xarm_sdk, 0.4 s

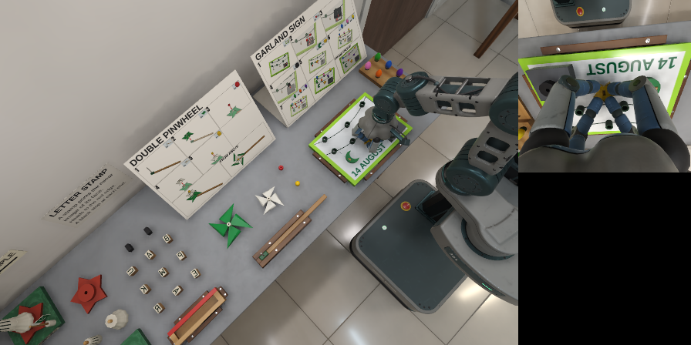R 65 -432 45, -1 0 -100, 65 -76 -1, 19, tips 0 -24 157, 20 0 155, 0 14 152, -18 0 155. Base. Camera 561 -276 1040, -14 -31 -94, -74 67 -11
arm.set_servo_cartesian([65.4, -432.2, 45.0, -179.7, 0.2, 40.8])
arm.set_gripper_position(99)
arm.move_thumb(0.0, -23.8, 157.4)
arm.move_index(19.5, 0.0, 155.4)
arm.move_middle(0.0, 13.9, 152.4)
arm.move_ring(-18.2, 0.0, 154.8)
base.move(0.0, 0.0, 0.0)

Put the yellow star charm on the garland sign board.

arm.set_servo_cartesian([65.5, -432.3, 44.8, -179.8, 0.2, 40.8])
arm.set_gripper_position(103)
arm.move_thumb(0.0, -22.8, 155.4)
arm.move_index(20.5, 0.0, 154.4)
arm.move_middle(0.0, 19.9, 154.4)
arm.move_ring(-20.2, 0.0, 154.8)
base.move(-0.1, 0.0, 0.0)
